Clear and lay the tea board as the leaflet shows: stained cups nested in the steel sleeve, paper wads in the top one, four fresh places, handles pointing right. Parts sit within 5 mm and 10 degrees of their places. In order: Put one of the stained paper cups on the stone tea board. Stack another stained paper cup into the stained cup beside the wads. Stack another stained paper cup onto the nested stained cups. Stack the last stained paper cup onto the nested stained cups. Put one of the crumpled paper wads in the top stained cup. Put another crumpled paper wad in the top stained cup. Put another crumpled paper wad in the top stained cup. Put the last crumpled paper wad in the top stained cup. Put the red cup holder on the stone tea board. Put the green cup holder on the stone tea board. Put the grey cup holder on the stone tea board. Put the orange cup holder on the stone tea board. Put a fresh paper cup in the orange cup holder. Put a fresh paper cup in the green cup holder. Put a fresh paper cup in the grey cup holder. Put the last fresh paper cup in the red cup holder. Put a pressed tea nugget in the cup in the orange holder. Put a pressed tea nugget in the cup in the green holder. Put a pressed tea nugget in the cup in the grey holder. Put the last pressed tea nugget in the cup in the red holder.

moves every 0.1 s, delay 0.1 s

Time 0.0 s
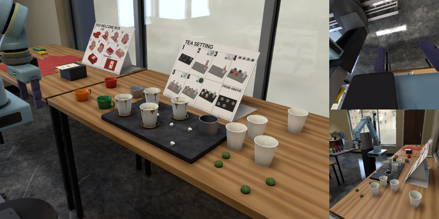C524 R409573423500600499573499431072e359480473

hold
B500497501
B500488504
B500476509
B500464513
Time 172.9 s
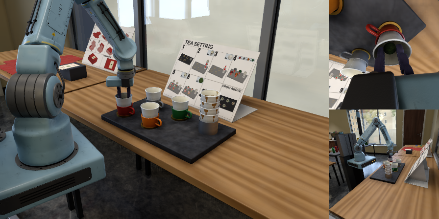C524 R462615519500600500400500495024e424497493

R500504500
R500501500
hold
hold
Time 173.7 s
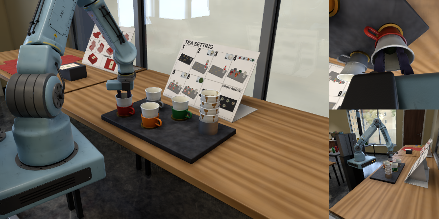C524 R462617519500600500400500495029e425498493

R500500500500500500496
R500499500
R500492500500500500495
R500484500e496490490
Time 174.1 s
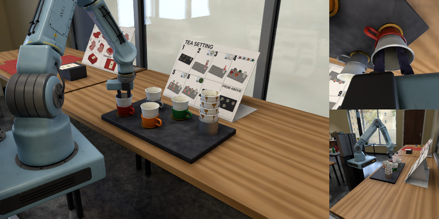C524 R462615519500600500400500495024e424497492

R500474500e493485485
R500469500501500500500e491482481
R497475501507500500500
R495486501513500501503
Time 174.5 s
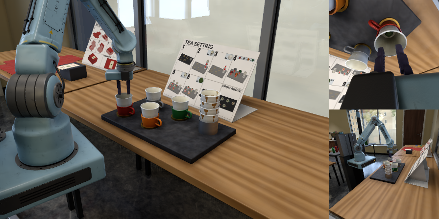C524 R461604520500600505400500495024e422489484

R496493500510500501503
R499497500504500500500
hold
hold
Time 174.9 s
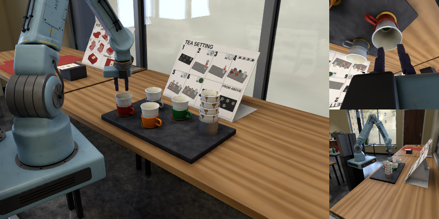C524 R461602520500599514400500495027e425486479

hold
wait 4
R496492491498500500533
R491482480495500500500
R487473472493500499500
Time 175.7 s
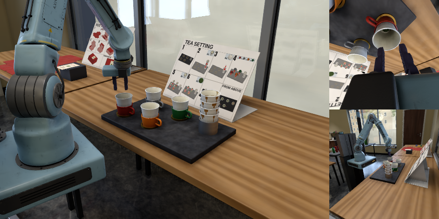C524 R459598515500599511400500495042e422483475

R487470468492500499500
R488475471493500500500
R492483479495500500500
R496491490
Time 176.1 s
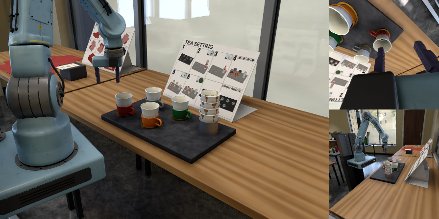C524 R454587504500600502400500494060e415476463

R498497496498500500500
hold
hold
hold
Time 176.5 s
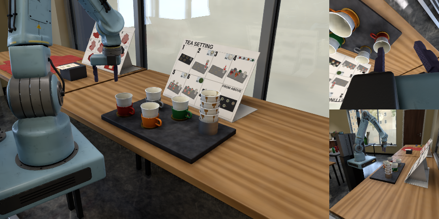C524 R453587503500600500400500494060e415476462

hold
hold
hold
hold
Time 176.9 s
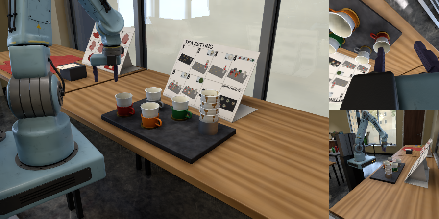C524 R453587503500600500400500494060e415476462

hold
hold
hold
hold
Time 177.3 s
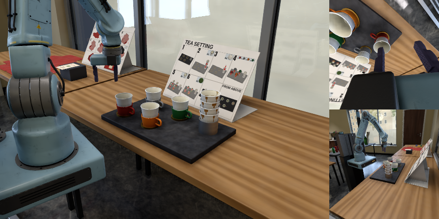C524 R453587503500600500400500494060e415476462

done
